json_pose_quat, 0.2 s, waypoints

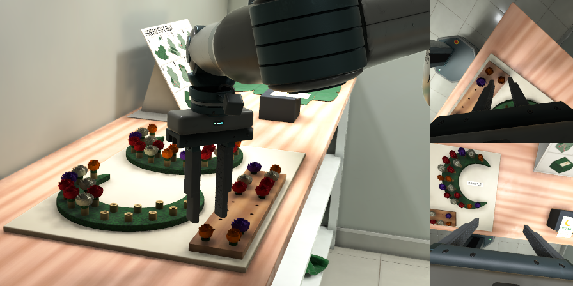R 516 -300 1103, 0 0 -100, 0 -100 0, 128. L 446 342 934, 0 0 -100, 69 73 0, 40. Base. Camera 179 1230 1317, 27 -92 -28, -96 -29 4
{"right": {"position": [0.516, -0.300, 1.103], "rotation": [0.001, 1.000, 0.000, -0.001], "gripper": 0.128}, "left": {"position": [0.446, 0.342, 0.934], "rotation": [0.000, -0.369, -0.929, 0.000], "gripper": 0.040}, "base": [0.000, 0.000, 0.000]}

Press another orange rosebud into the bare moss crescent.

{"left": {"position": [0.446, 0.342, 0.917]}}
